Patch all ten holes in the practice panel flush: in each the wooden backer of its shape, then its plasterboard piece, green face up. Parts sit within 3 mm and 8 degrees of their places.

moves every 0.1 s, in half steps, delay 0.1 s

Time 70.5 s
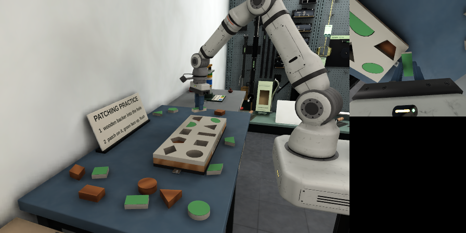C518 R525585533500600500460500592026e574472480

R502496391497538499500
R501500394498538501500
R500500392500538500500
R502498391500538500500
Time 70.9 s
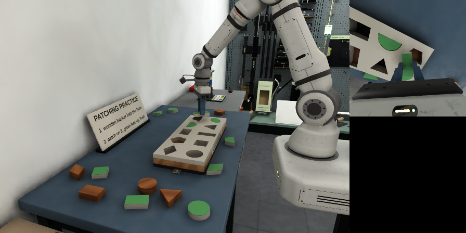C518 R525585510500600500486500599026e577465467

R503498393498538501500
R503500393498538501500
R501502394498538501500
R501504394497538499500
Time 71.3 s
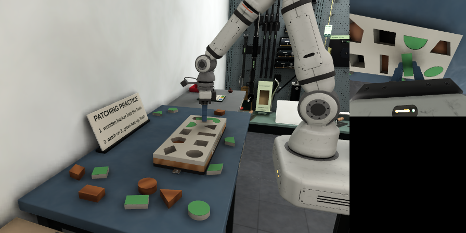C518 R526585488500600501514499599026e582460456

R502508411497532499500
R500512435498524501500
R500516464
R499516485500506500500
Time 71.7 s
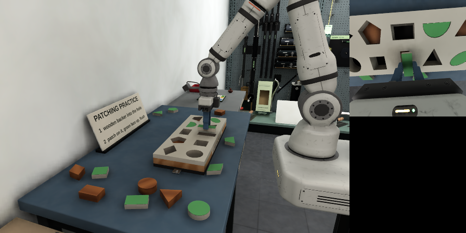C518 R526587471500600500534500594026e584459449

R500510496
R500504500
hold
hold
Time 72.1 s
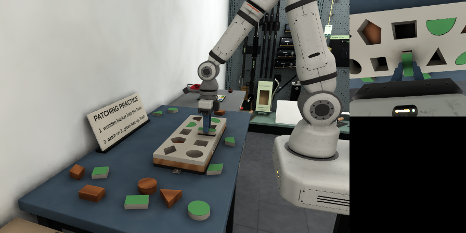C518 R526589470501600500536500593026e582459449

R498500501
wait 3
R500500500
R500502500500498500500
R500506500
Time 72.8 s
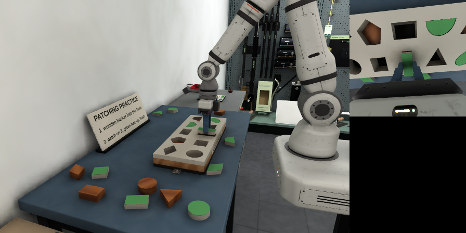C518 R526589470501600500536500593026e582459449

R500510500
R500510500
R500510500
R500510500
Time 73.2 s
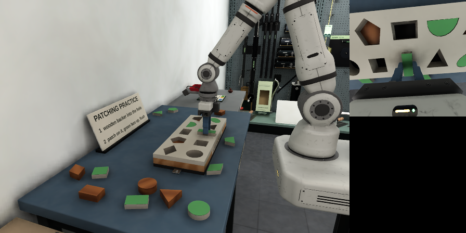C518 R526591470501600500535500594026e581460450

R500510500
R500506500
hold
hold
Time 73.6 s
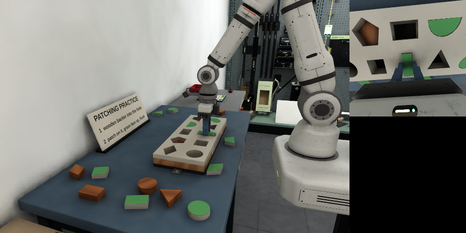C518 R526592470501600500535500594026e579460450

R500500500500500500510
R500500500500500500507
hold
hold
R500496500500500500540
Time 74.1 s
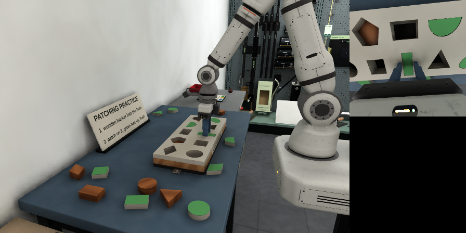C518 R526592470501600500535500594033e579460450

R500482504499498498540
R499468512498496496540
R507468526495490491540
R521476536494486485540
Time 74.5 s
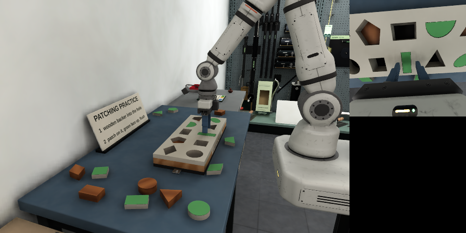C518 R526588472502600499533500595047e581460450

R552488532494484480535
R582496516497484481500
R599504501497486486500
R596508491498488488500
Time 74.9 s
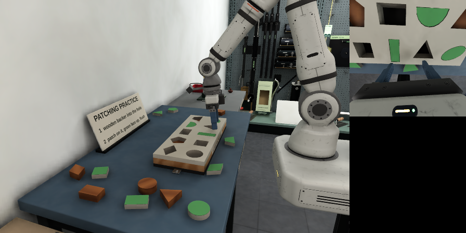C518 R538586477515599497522500598083e584459452

R579514487499492489500
R556516487499494494500
R532516492
R514514497
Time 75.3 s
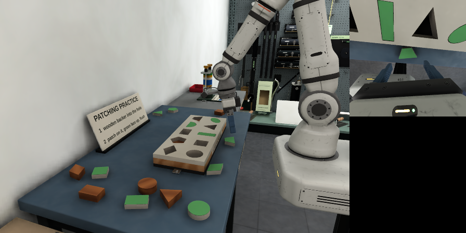C518 R553589474521598496516500599087e590457450

R502510499
hold
R500500500
hold
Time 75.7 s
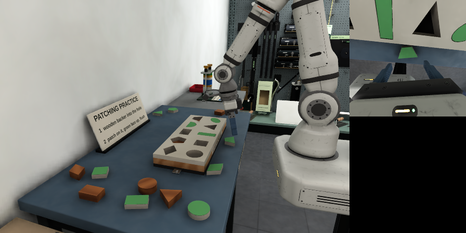C518 R554590474521598496516500599087e589458450

hold
hold
R500524500
R502548499
R500556500
